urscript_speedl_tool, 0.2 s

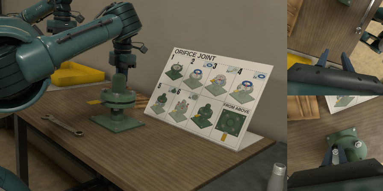R -63 282 1099, 1 100 0, 62 -1 -78, 18. L -309 190 1204, 0 100 0, -61 0 -79, 40. Base. Camera 412, 2 28 96, 100 -8 0

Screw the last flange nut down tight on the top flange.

speedl(in_tool([0.000, -0.004, 0.000, 0.02, 0.00, -0.85]), a=5) # right
rq_move(178) # right
speedl(in_tool([0.000, 0.000, 0.000, 0.00, 0.00, 0.00]), a=5) # left
rq_move(161) # left
set_base([0.000, 0.000, 0.00])
